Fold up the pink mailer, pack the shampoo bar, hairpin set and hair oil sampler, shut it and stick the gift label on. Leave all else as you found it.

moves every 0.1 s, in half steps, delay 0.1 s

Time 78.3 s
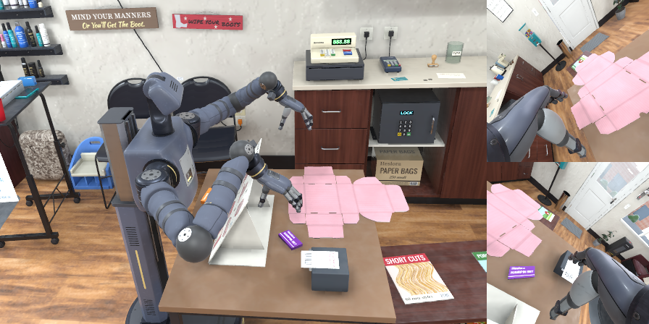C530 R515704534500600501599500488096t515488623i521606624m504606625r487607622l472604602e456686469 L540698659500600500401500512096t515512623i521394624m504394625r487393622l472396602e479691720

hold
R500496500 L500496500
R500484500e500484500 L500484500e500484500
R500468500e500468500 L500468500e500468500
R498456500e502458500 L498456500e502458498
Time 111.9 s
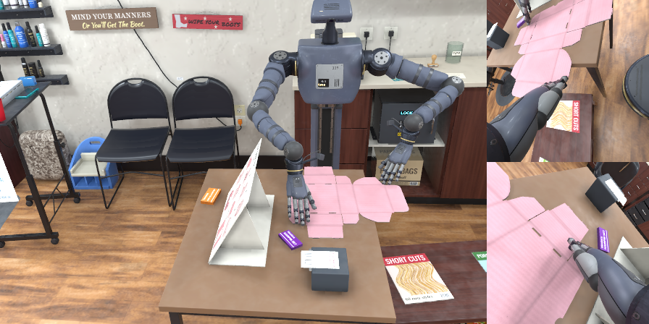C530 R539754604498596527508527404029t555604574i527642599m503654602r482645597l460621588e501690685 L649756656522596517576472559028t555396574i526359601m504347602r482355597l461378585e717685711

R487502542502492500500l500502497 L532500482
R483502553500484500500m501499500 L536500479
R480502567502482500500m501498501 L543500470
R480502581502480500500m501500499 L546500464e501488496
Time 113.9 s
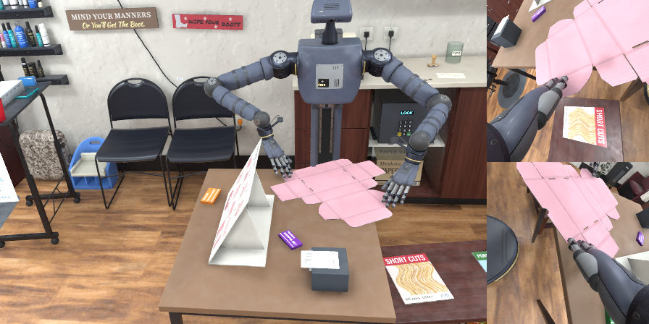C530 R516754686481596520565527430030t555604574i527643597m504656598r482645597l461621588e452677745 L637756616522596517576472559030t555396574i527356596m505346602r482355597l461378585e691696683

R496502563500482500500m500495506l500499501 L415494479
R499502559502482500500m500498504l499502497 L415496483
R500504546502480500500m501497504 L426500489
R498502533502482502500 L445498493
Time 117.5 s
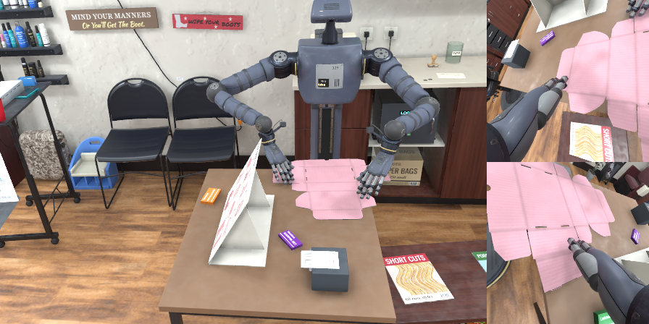C530 R518753669483596522559527424029t555604574i527643597m505653602r482645597l461621588e456682732 L614739610522596517576472559029t555396574i527357597m504347602r482355597l461378585e677691672

R508436513
R505456511
Rl500499501
Rl499502497
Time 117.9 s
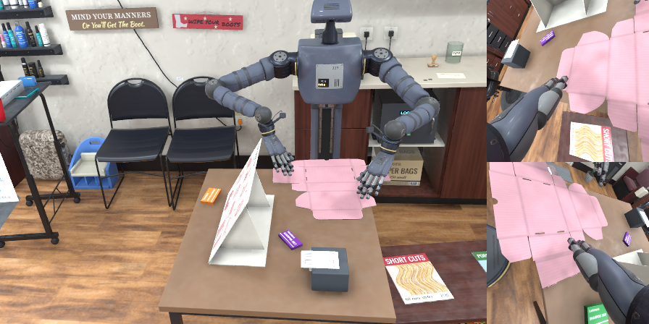C530 R518743671483596522559527424029t555604574i527643597m505653602r482645597l461621588e455679733 L614739610522596517576473559029t555396574i527357597m504347602r482355597l461378585e677691672

hold
B498500500
R502500502 B489500503
B475500507
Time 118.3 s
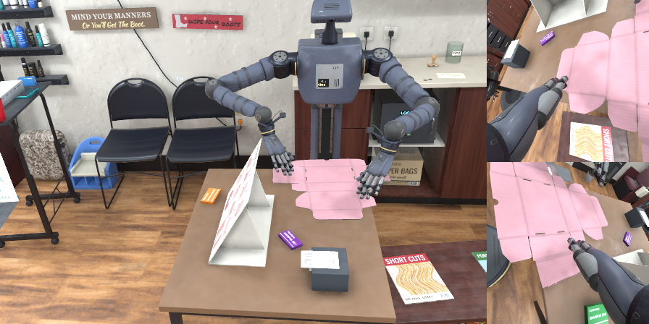C530 R518744671483596522559528424029t555604574i527643597m505653602r482645597l460621588e455679735 L614739610522596517576472559029t555396574i527357597m504347602r482355597l461378585e677691674

B463500510
B461500511
B469500509
B485500505
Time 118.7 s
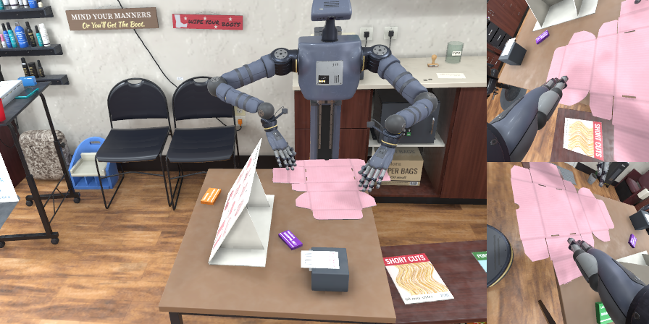C530 R523743686483596521561527426029t555604574i527643597m505653602r482645597l460621588e458679746 L620738627521596517575473561029t555396574i527357597m504347602r482355597l461378585e681691692

hold
hold
hold
hold
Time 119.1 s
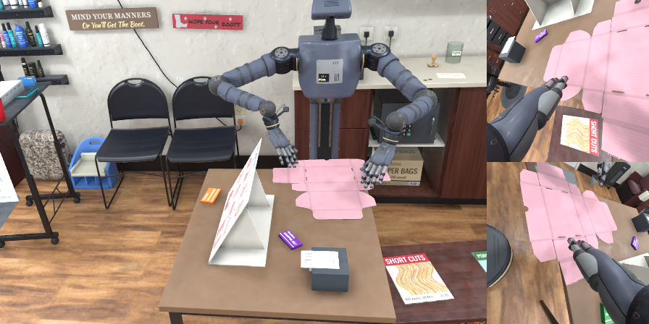C530 R524744685483596522562528426029t555604574i527643597m505653602r482645597l460621588e458679746 L621739627521596518574472561029t555396574i527357597m504347602r482355597l461378585e682691693

hold
Rl500499501
Rl500502497
hold
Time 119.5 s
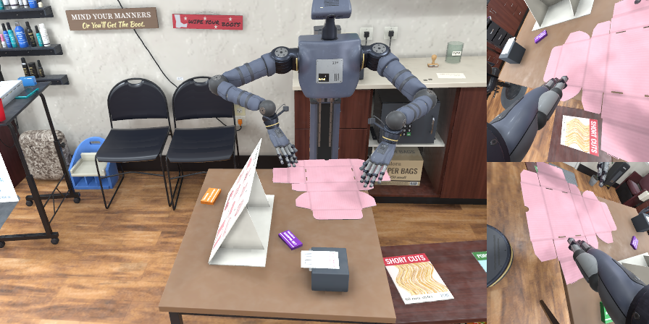C530 R524744686483596521561527426029t555604574i527643597m505653602r482645597l461620589e458679747 L621739628521596518574473561029t555396574i527357597m504347602r482355597l461378585e682691692

hold
hold
Lt502503503i497506507m500505505r500501501
Lt501514510i491534526m499539522r501521516l500506506
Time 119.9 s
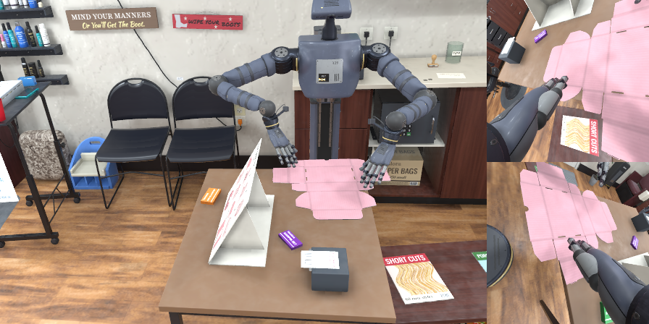C530 R524744686483596521561527426029t555604574i527643597m505653602r482645597l461621588e458679747 L621739628521596518574473561029t555396574i527357597m504347602r482355597l461378585e682691692

Lt494527513i489567531m500587512r504566521l504538519
Lt482539509i494582519m502596475r507596490l513574504
Lt470544498i499562503m503566454r506578454l516573471
Lt476532493r505538453l509544458
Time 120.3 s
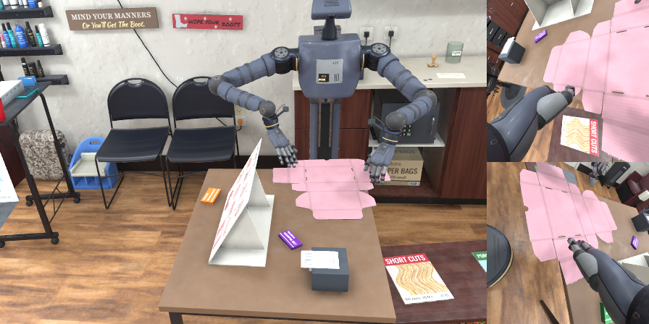C530 R524744686483596521561528426029t555604574i527643597m505653602r482645597l461621588e458679747 L621739628521596518574472561000t543428588i516432629m505445603r487441607l473436600e682691692

Lt484520494l505510471
Lt494506498i500503499m500502493r500501493l503500490
Lt498503499i501495501m499506500r500504501l503503501
Li502493501m499500506r499499507l501499506
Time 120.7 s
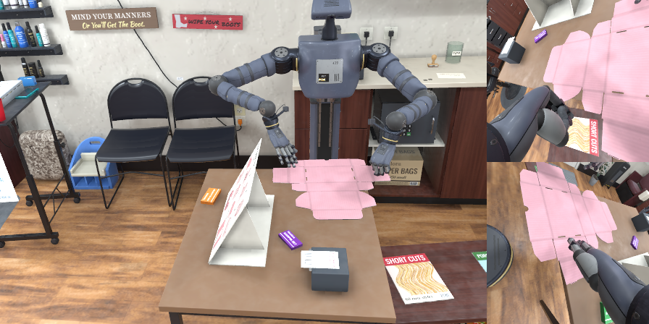C530 R524744686483596521561528426029t555604574i527643597m505653602r482645597l461621588e458679747 L621739628521596518574472561000t523453581i517450625m506457577r490460569l477461561e682691692

Li502493501m499496509r499498509l499499507
Li502483504m500495510r499497509l498498508
Li502483503m500495509r499496509l498497508
Li502483502m500494509r499495509l498497508
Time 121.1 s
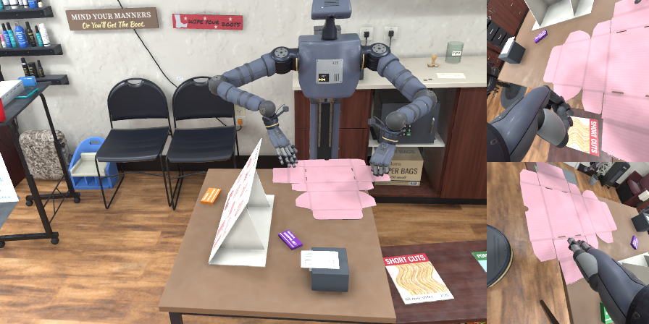C530 R524744686483596521561528426029t555604574i527643597m505653602r482645597l461621588e458679747 L621739628521596518574472561000t523455580i519435628m505455588r489459580l477461571e682691692

Li502493500m499493509r500494509l499496508
Li501492500m499492509r500493509l499495507
Rl500499501 Li501492500m499491508r500493508l500494507
Rl499502497 Lm500491508r500492508l500493507
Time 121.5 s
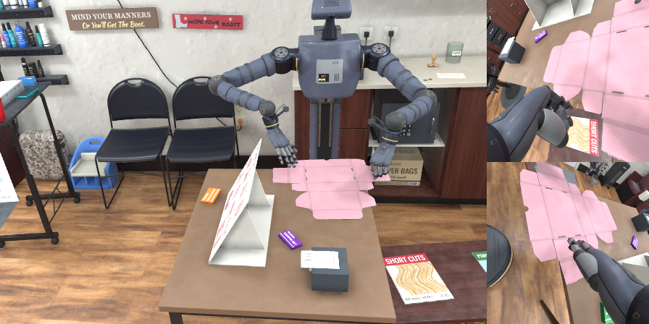C530 R524744686483596521561528426029t555604574i527643597m505653602r482645597l461621588e458679747 L621739628521596518574472561003t523455580i521428629m504446599r489452592l475456581e682691692

Li500492500m500490507r500491508l500493506
Li500492500m501489507r500491507l499492506
Li500493500m500488506r499490507l499492506
R504498500 L502498500i501493499m500488505r499489506l499491505
